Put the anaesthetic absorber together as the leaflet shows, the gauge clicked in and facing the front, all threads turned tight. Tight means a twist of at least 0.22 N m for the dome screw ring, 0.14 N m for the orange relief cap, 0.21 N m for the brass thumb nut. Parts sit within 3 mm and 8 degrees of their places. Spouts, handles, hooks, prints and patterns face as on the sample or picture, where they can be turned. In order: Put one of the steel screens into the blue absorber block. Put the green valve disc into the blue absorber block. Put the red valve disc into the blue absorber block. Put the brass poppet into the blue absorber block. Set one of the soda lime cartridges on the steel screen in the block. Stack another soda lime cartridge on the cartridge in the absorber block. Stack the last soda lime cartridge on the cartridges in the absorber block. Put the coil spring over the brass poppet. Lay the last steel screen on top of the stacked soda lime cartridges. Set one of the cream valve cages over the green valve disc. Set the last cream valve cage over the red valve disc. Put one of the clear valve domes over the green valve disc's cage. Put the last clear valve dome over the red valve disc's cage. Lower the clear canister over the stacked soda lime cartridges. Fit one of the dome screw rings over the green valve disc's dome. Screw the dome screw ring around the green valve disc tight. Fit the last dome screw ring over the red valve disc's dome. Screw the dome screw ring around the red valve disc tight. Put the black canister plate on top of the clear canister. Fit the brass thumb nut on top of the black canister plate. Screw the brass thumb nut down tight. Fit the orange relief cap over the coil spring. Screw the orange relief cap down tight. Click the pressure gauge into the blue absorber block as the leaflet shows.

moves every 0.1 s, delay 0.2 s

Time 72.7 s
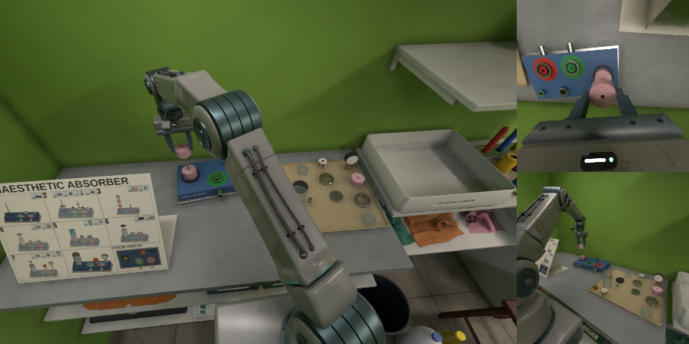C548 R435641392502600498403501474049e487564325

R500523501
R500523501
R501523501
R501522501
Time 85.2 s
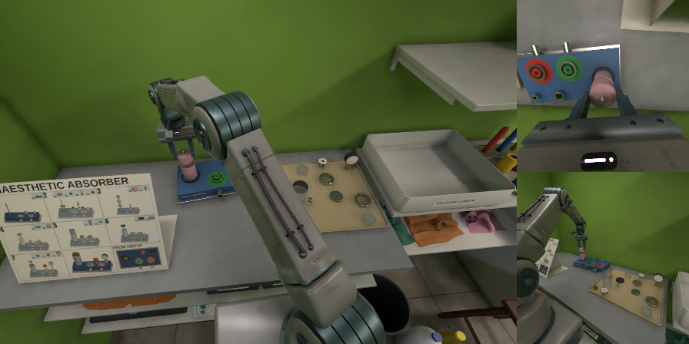C548 R435649392501600500403501475047e486565325

hold
hold
R500500500500500501515
hold
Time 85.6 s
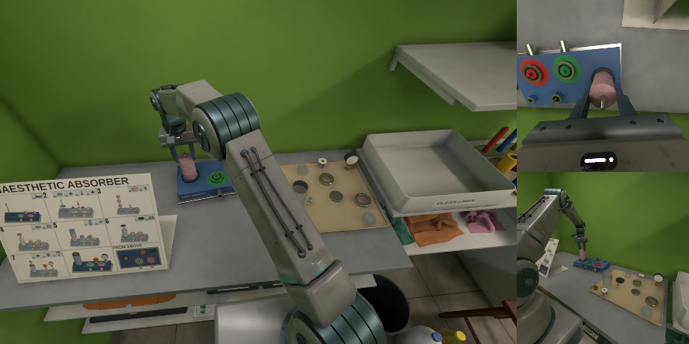C548 R435652392501600500403501475047e486566326

hold
hold
R500494500
R501485500
R506472499500501500500
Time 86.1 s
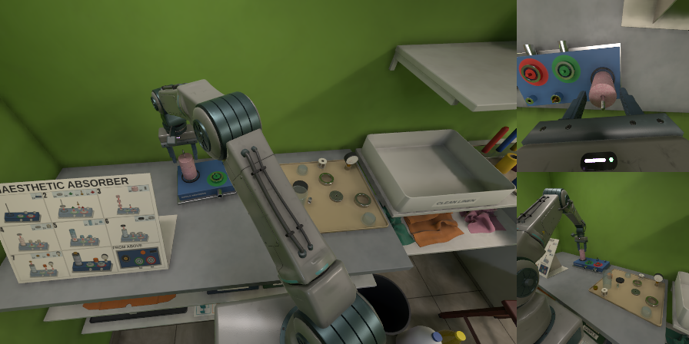C548 R435652392500600500403500475062e486566326

R514461497500503500500
R527460494500506500500
R541469491500510500500
R552482490500512499500
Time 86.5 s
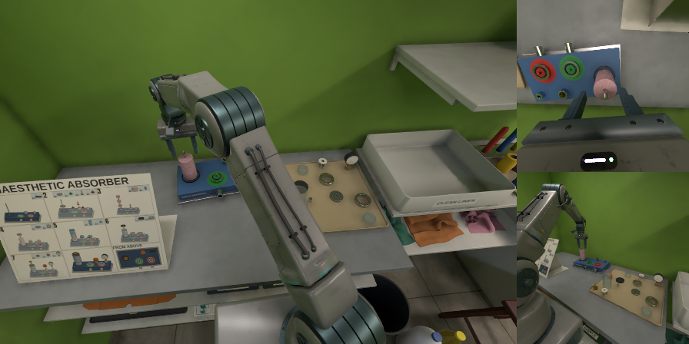C548 R437642391500600500403500476062e489561323

R556493489500513499500
R557501488500513500500
R557505488500513500500
R558508488500512500500
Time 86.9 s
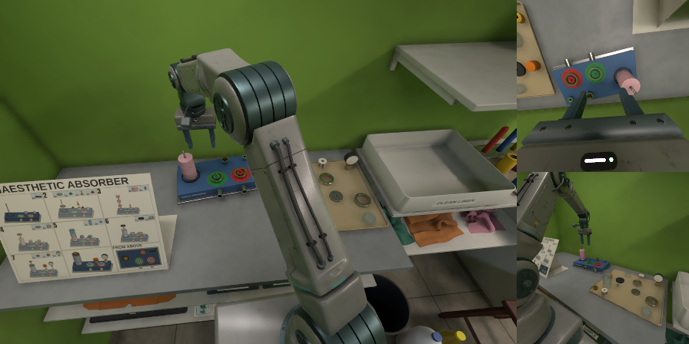C548 R456633388501600501400501492062e500548316

R557510489499512500500
R557512489499513500500
R556512489500513500500
R556513488500513500500
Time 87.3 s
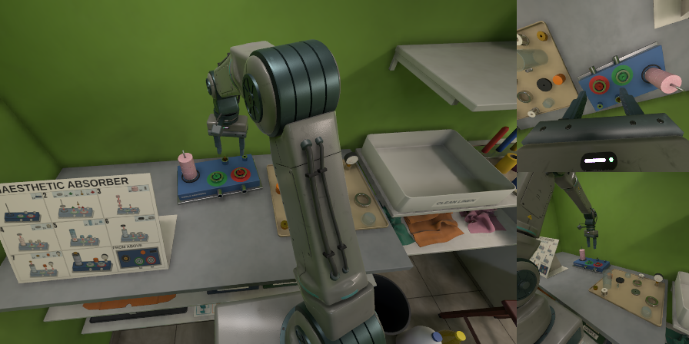C548 R480636384500600501400500509062e510540309

R556513488500513500500
R556515489499513499500
R555516489500512499500
R555519489500512500500
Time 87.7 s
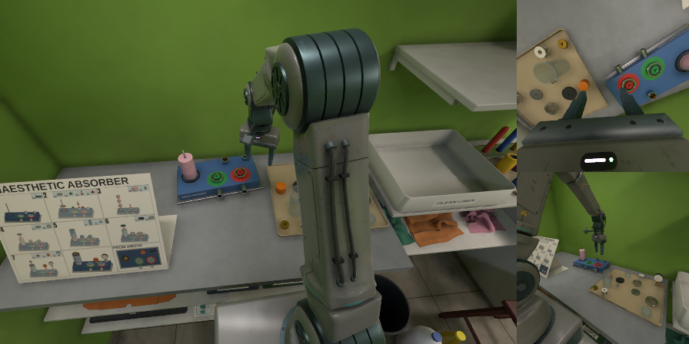C548 R503641379500600501404500528062e519536306

R554522489500513500500
R552526490500513500500
R548531490500512500500
R542537491500512500500
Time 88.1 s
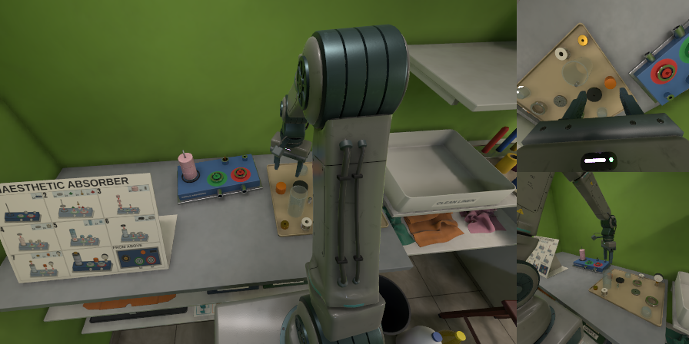C548 R525649375500600500411500545062e525535306

R535542493500510500500
R524541496500508499500
R513534498
R504522499500501500500
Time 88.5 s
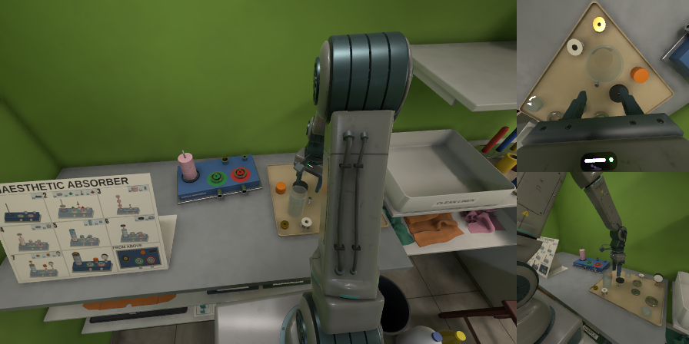C548 R543664372499600500419499559062e530539314

hold
R501502500
R500499500
hold
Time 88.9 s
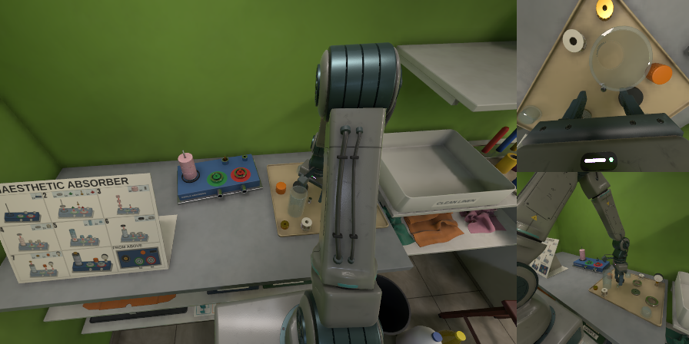C548 R546674371500600500421500561062e532544320

hold
R499507500500500500463
R499514501
R499518501
R500516501
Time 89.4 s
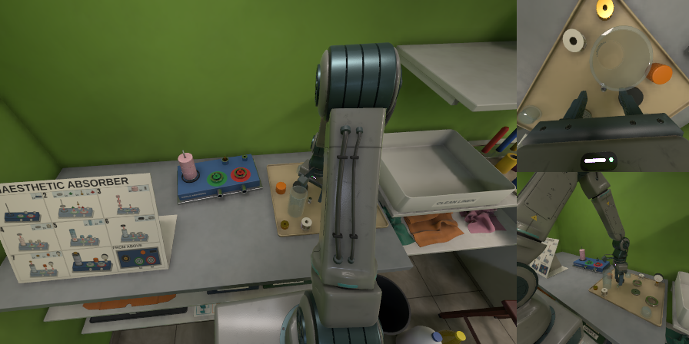C548 R546674371500600500421500561044e532544321

R500509500
R500503500
hold
hold
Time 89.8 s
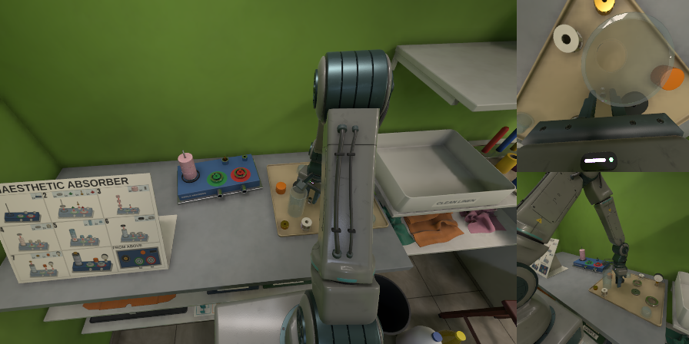C548 R546680371500600500421500561025e533548325

R500500500500500500485
hold
hold
hold
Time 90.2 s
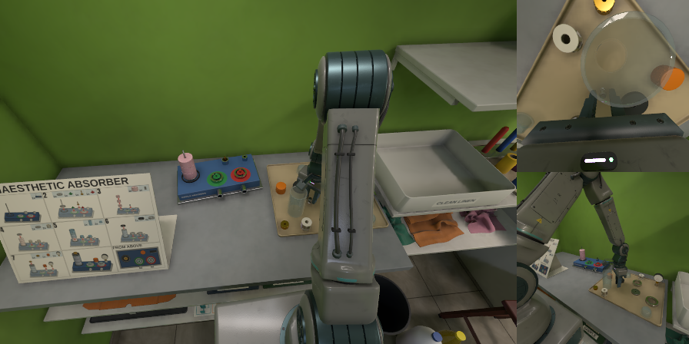C548 R546681371500600500421500561013e533548325

R499496500
R497487501500500500496
R488479506500498500500
R475476513500494500500
R463477519500489500500
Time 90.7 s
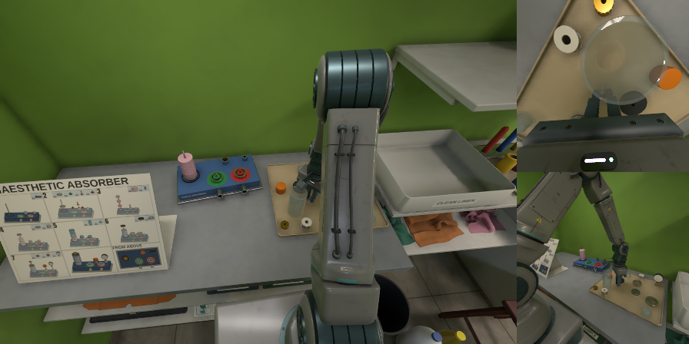C548 R546679371500600500421500561013e532547323

R457479522500485500500
R454481523500483500500
R453483524500482500500
R452485524500483500500
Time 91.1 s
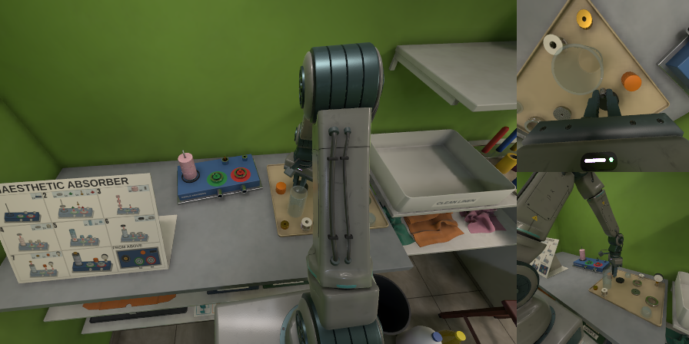C548 R532669378500600500413500550013e526544320

R453486525500483500500
R452487524500483500500
R452488525500482500500
R452488525500482500500
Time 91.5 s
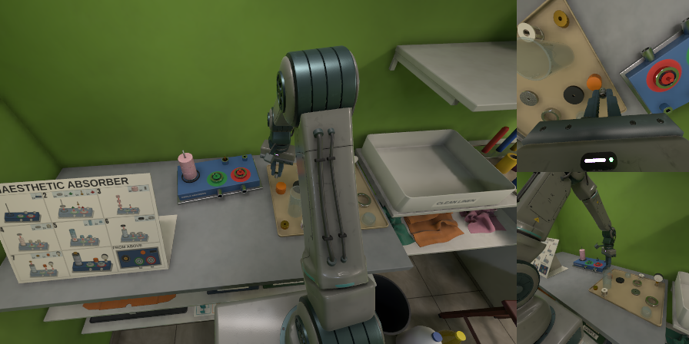C548 R513663388500600500404500527013e519546321

R452489525500483500500
R452490524501483501500
R452492524501483501500
R453494524500484501500
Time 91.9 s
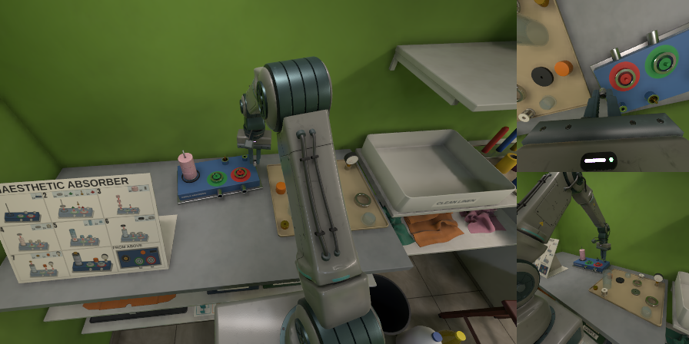C548 R493658398501600499400501503013e512552326

R453498524500485500500
R461503521500489500500
R473508514501494500500
R487509507
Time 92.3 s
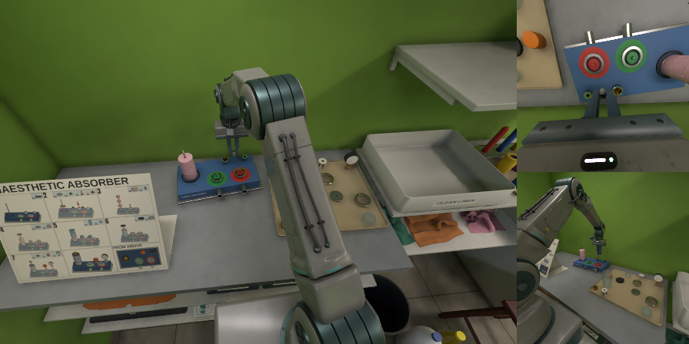C548 R473655407500600500402500480013e504562332

R495505503
hold
hold
hold
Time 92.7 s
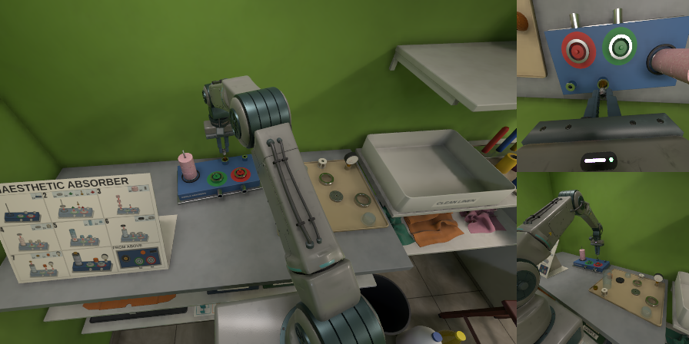C548 R466658411500600500403500474013e500568336

R500500500
R500502499
R500503499
R500503499
R500504499
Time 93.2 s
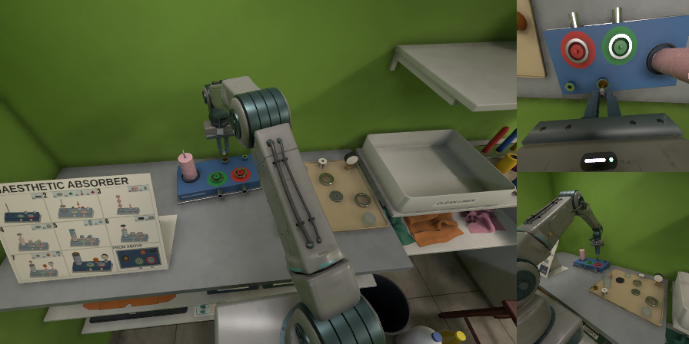C548 R466659411500600500403500475013e500568336

R500505499
R500506500
R500506500
R500506500
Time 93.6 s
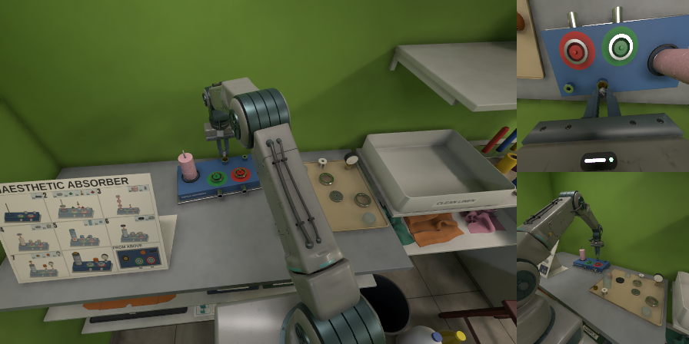C548 R466660411500600500403500475013e500569336

R501506500
R501506500
R500506500
R500505500
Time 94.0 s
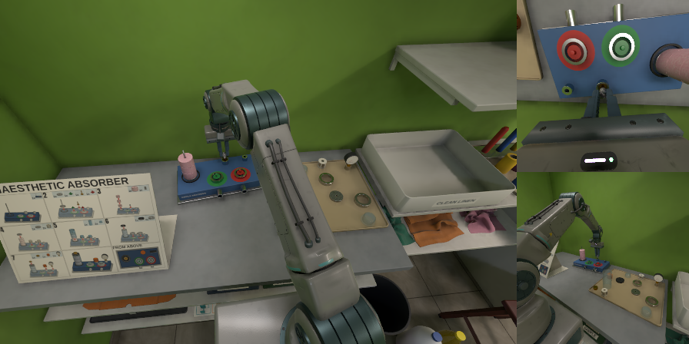C548 R466663411500600500403500475013e500570336

R500505500
R500506500
R500506500
R500506500
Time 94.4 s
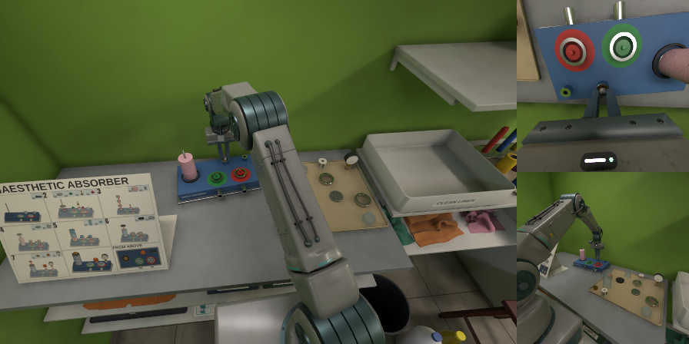C548 R466665411500600500403500475013e499571337

R500505500
R500504500
R500502500
R500501500
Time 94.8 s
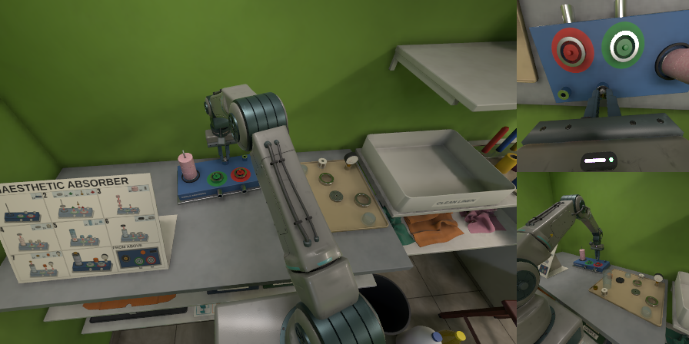C548 R466668411500600500403500475013e499572337

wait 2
R500500500500500500540
R500500500500500500540
R500500500500500500540
R501500500500500500513
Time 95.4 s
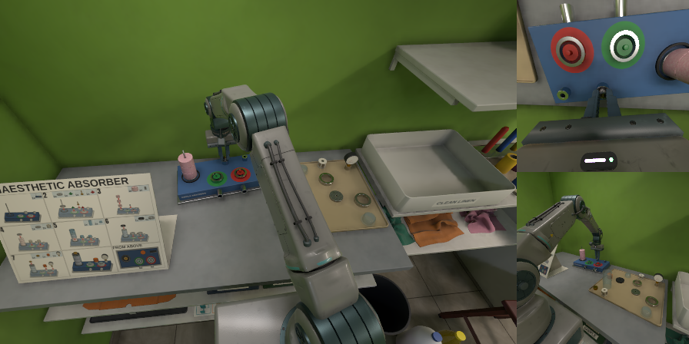C548 R465668411500600500403500475018e499572338

hold
R500500500
R501496499
R502488499
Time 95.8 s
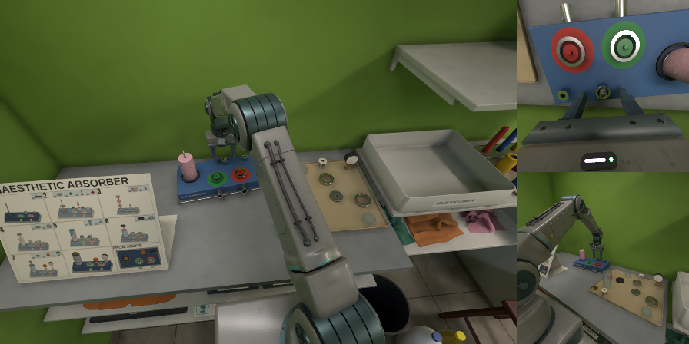C548 R466668411500600500403500475062e499572338

R512483496
R526483492
R539488487
R547493485
